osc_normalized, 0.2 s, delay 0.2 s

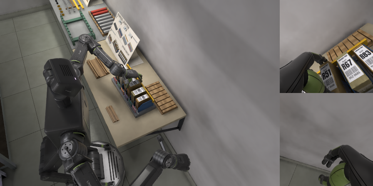R 521 -323 263, 2 1 -100, 100 1 2, 26, tips 15 26 125, 24 67 125, 6 67 125, -10 40 66, -22 39 59. L 411 307 170, 6 2 -100, -95 -31 -6, 94, tips 16 8 124, 24 -102 125, 6 -101 125, -10 -41 58, -21 -40 53. Base. Camera 249 -611 1326, 13 58 -81, 98 -20 1

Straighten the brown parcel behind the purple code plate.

[0.000, 0.000, 0.000, 0.000, 0.000, 0.000, 0.46, 0.000, 0.000, 0.000, 0.000, 0.000, 0.000, 0.000, 0.000, 0.000, 0.000, 0.000, 0.000, 0.000, 0.000, 0.000, 0.005, 0.003, -0.004, 0.000, 0.000, 0.000, -0.66, 0.000, 0.000, 0.000, 0.000, 0.000, 0.000, 0.000, 0.000, 0.000, 0.000, 0.000, 0.000, 0.000, 0.000, 0.000, 0.000, 0.000, 0.000]
